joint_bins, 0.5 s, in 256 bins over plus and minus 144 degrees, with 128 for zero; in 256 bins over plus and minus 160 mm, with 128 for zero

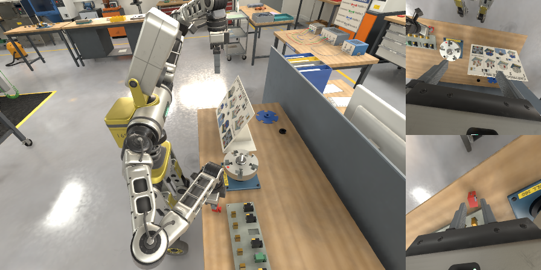R joints 62 71 -79 133 -107 85 -105, 306 -254 947, 0 0 -100, 23 97 0, 33. L joints 157 20 -113 79 150 -107 55, 329 90 1393, 0 0 -100, 0 100 0, 110. Torso joints 484. Base. Camera 325 -647 1688, -8 74 -67, 100 4 -7

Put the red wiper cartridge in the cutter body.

125 127 126 126 124 125 128 76 128 128 128 128 128 128 128 255 128 128 128 128
